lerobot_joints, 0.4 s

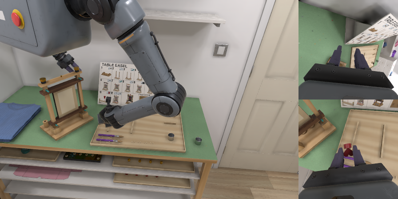R joints 19 33 -102 94 25 -27 -145, 253 5 914, 45 54 -71, 77 -63 0, 30. L joints -2 71 -32 95 -29 2 -65, 425 415 1034, 45 -38 -81, 31 -79 54, 41. Torso joints 785. Base. Camera -377 -623 1593, 74 43 -52, 52 -85 5
{"right_j1.pos": 19.3, "right_j2.pos": 32.7, "right_j3.pos": -101.9, "right_j4.pos": 94.0, "right_j5.pos": 24.6, "right_j6.pos": -26.9, "right_j7.pos": -144.8, "right_grip.pos": 32, "left_j1.pos": -2.2, "left_j2.pos": 71.3, "left_j3.pos": -32.3, "left_j4.pos": 94.6, "left_j5.pos": -28.8, "left_j6.pos": 2.1, "left_j7.pos": -65.5, "left_grip.pos": 44, "t1.pos": 785.3, "forward.pos": 0.0, "left.pos": 0.0, "turn_left.pos": 0.0}

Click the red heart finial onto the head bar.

{"right_j1.pos": 18.5, "right_j2.pos": 34.3, "right_j3.pos": -99.2, "right_j4.pos": 97.4, "right_j5.pos": 21.7, "right_j6.pos": -27.0, "right_j7.pos": -137.3, "right_grip.pos": 0, "left_j1.pos": -2.2, "left_j2.pos": 71.3, "left_j3.pos": -32.2, "left_j4.pos": 94.6, "left_j5.pos": -28.8, "left_j6.pos": 2.1, "left_j7.pos": -65.5, "left_grip.pos": 44, "t1.pos": 785.3, "forward.pos": -0.1, "left.pos": 0.1, "turn_left.pos": 0.0}
